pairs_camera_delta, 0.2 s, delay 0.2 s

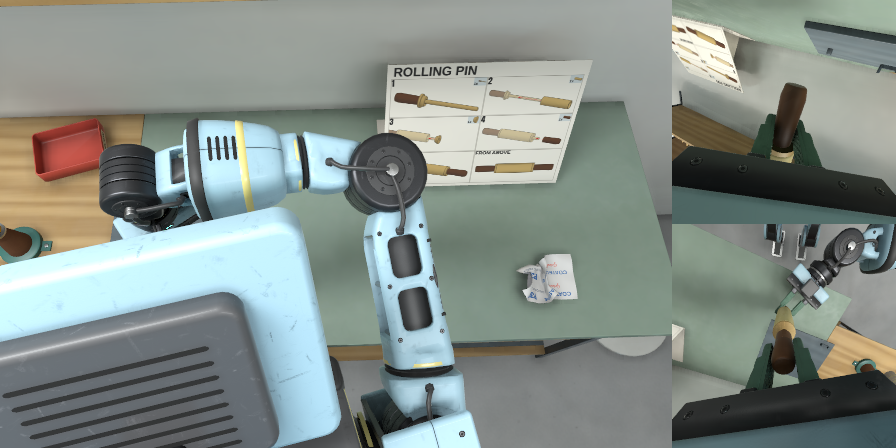R -245 26 800, 1 37 93, -80 56 -21, 25. L -241 102 1003, 33 -88 34, -94 -31 13, 24. Base. Camera 1097, 0 -37 -93

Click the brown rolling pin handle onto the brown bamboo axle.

R: position x=+0 y=+8 z=+20 rotation rx=+0.0 ry=+0.1 rz=+0.0 grip=-25 | L: position x=+0 y=+0 z=+0 rotation rx=-0.1 ry=+0.1 rz=-0.1 grip=-24 | base forward=+0 left=+0 turn_left=+0.0
